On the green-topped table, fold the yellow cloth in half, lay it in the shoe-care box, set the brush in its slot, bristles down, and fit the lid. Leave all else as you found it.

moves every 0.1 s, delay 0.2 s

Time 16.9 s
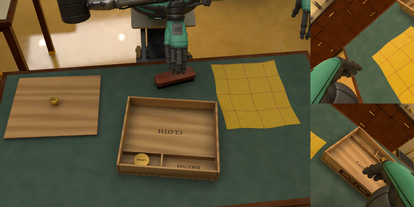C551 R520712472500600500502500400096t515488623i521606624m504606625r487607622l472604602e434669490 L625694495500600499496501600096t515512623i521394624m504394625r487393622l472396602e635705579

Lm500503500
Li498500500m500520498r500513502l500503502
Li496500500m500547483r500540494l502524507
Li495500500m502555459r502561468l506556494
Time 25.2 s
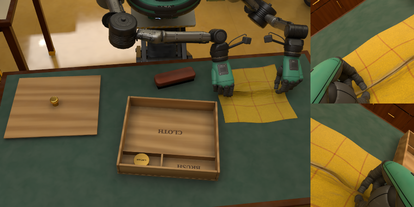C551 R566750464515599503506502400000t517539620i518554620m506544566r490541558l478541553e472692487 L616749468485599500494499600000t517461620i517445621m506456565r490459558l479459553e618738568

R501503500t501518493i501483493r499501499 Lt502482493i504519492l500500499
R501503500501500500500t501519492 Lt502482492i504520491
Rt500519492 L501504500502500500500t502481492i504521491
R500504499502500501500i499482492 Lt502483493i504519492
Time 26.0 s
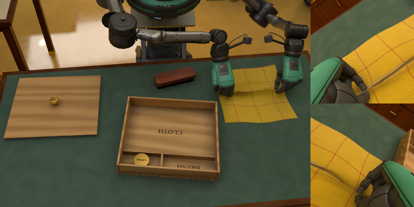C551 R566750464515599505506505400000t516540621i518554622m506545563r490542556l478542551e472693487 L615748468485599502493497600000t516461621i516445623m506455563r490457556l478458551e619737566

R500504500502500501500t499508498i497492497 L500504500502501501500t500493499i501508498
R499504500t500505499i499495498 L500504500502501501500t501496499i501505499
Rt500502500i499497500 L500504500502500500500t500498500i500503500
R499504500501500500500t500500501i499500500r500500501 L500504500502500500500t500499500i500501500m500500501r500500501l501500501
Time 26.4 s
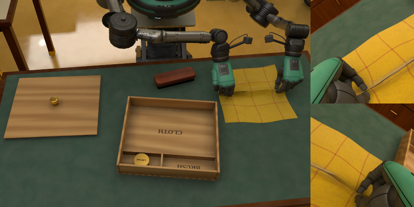C551 R566749464515599507506506400000t515540622i518554624m506545563r490543556l478542551e472692487 L616748468485599504494495600000t515461623i517445624m506455563r490457556l478458551e620736566

Rt500499501i499501501m500500502r500499502l501499501 Lt500500501m500500503r500501502l501501502
Rm500499504r500499503l501499503 Li500499500m500501504r500501504l501501503
R499503500501500501500t500499500i499502501m500499505r500499504l501499503 L499503501501500500500t500501500m500501505r500501504l500501503
Rm500499504r500499504l500499503 Li499499501m500501504r500501504l500501503
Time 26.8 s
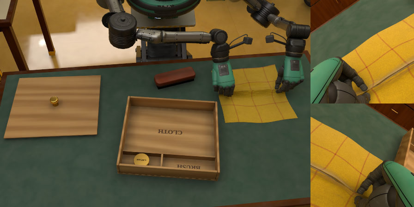C551 R566749464515599507506507400000t515538623i517554624m506545563r490543557l478542551e472693487 L616748468485599505494494600000t515463624i517446624m507455564r490457557l479459552e620736565

R499504500m500500503r500499503l500499503 Lm500500504l500501503
Ri499503501m500500503r500499503 Li500499501r500501502
Rm500500503l501499502 Lm500500502r500500502
Rt501504499i500499500 Lt501496499i501504499
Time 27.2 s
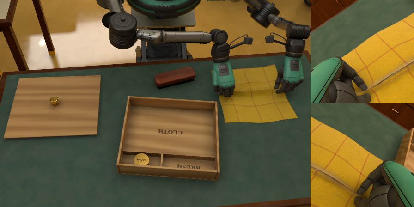C551 R566749464515599508506507400000t515537624i517554624m506543568r490541561l478540555e472693487 L616748468485599505494494600000t515464624i516445625m507457569r490459561l478460555e620736565

R499503500t501508498i501495499m500500498r500500498l501500499e499507500 Lt501491498i501508497m500500498r499500498l501500499
Rt501510497i501493498m500500497r500500497l501501498e499508501 Lt501490497i501509496m500500497l501499498
Rm500500497l501501498 Li501509497m500500497r500500497
R499502501t501510497m500500497r500500497l500500498 L500501501m500500497r500500497l500500498
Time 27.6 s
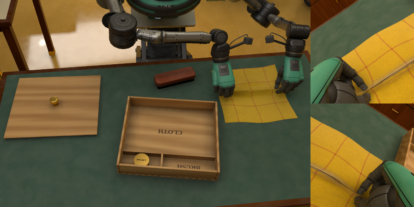C551 R566749464515599508506507400000t515538623i517553624m507543571r490541563l479539557e472693487 L616748468485599505494494600000t515463624i516445625m507457571r490459563l479460557e620736565

R499501501m500500497l500500498 Lm500500497l500500498
R499498501m500500497r500501497l500500498 L500498500i502509497m500500497r500499497l500500498
R499493501m500500497l500501498 L500493500m500500497l500499498
R499483501i501493497r500501498 L500484501r500499498l500499498
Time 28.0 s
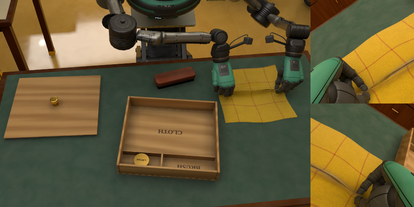C551 R566749464515599508506507400000t515538624i517553624m507544567r490541559l479540554e472694487 L616748468485599505494494600000t515462623i516445625m507456567r490459559l479460554e620735565

R500474500m500501498r500501498l500501499 L500474501i501509497m500499498r500499498
R500464501l500501499 L500463501l500499499
R500455501r499501499 L500455501r500499499
R500449501e499468500 L500448501t500491497
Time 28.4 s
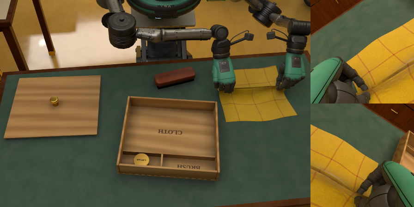C551 R566743464515599508506508400000t515538624i517553624m507544564r490542557l478541552e472691487 L616742468485599506494493600000t516461623i517446625m507456564r490458557l478459551e622734563

R499446501e501457503 L499445501
R495447501e496452505 L495447499501501500500
R488450501500502501500e491454507 L488451497501502500500t501491497
R477460500501504501500e480463505 L477460493502503500500
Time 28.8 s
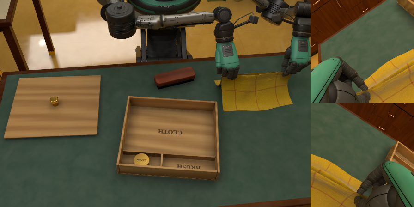C551 R566724464515599508506508400000t515538624i517553624m507545563r490543556l478542551e472679487 L615723468485599506494493600000t515461623i517446625m507455563r490457556l478458551e628725556

R467465498502505500500e473471503 L467465489501505500500
R459474497503505500500 L460474487502506500500
R456477496502506500500 L456477485502506501500
R453485497502506501500 L453484486502506501500
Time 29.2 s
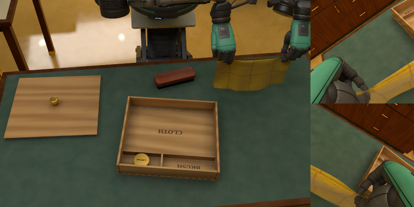C551 R558707465515599509501508400000t515538624i517553624m507545563r489543556l478542551e465664489 L607706466486599509498491600000t515461623i517446625m507455563r490457556l478458551e634709548

R451487495503506501500 L449487485502506501500e486496454
R448493494504504501500 L446493485503506500500e484494456
R445499493503503500500 L444500487503504500500e484493462
R444506492503501500500 L443506489502502500500e483494467
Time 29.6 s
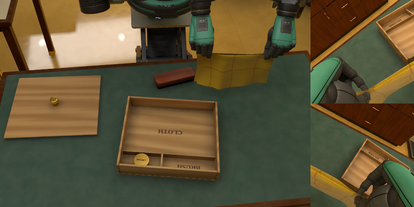C551 R539699464516598510493511401000t515538624i517553624m507545563r489543556l478542551e449661490 L589698461486598513506488599000t515461623i517446625m507455563r490457556l478458551e632702534

R444511491503501500500 L444511492502500500500e482496470
R446515491503500501500 L445514492502500500500e479500470
R446518491503500501500 L446518492503500500500
R450519492503500500500 L449519492
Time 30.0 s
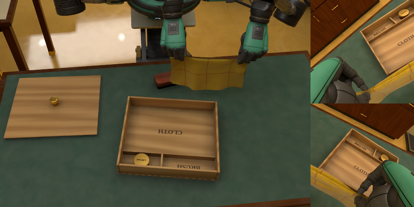C551 R517701461517598514491515402000t515538624i517553624m507545563r489543556l478542551e428665493 L566700457487598517509484598000t515461623i517446625m507455563r490457556l478458551e624699519

R456518493503500500500 L455518494502500500500
R465515495 L465515496
R477510496 L477511497
R487506498 L487506498
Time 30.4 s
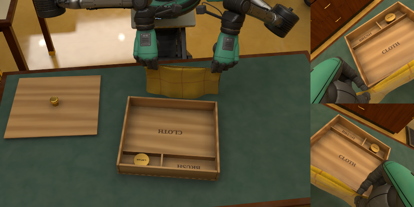C551 R497708459517597518490520402000t515538624i517553624m507545563r489543556l478542551e411672501 L546707454487597521509480598000t515462623i517446625m507455563r490457556l478458551e614702508

R495502499
L499501500
hold
hold
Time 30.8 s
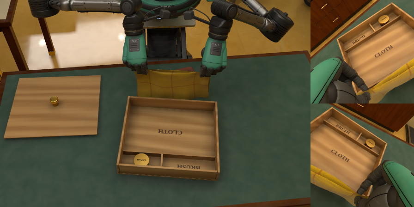C551 R490711458516597518491520402000t515538624i517553624m507545563r489543556l478542551e406675505 L539710454487597521509480597000t515462623i517446625m507455563r490457556l478458551e609703505

hold
hold
hold
hold
